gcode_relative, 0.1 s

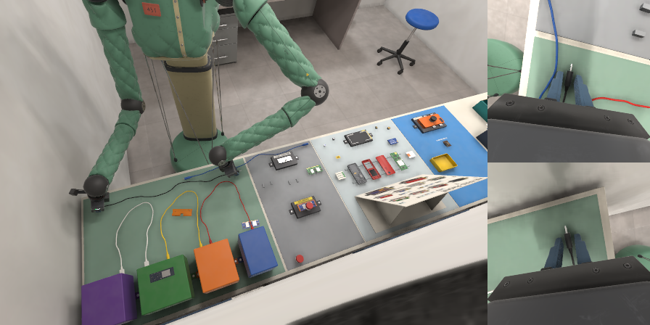R 728 -365 837, 10 -37 -92, -96 -26 0, 23. L 552 275 837, -11 38 -92, 96 27 0, 23. Base. Camera 1122 243 1949, -49 6 -87, 4 100 5

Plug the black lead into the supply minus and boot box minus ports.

T1 G91 G1 X-0.2 Y0.3 Z-0.3 A0.0 B0.0 C0.0 S0.0
T2 G91 G1 X0.1 Y0.3 Z-0.2 A0.0 B0.3 C0.0 S0.0
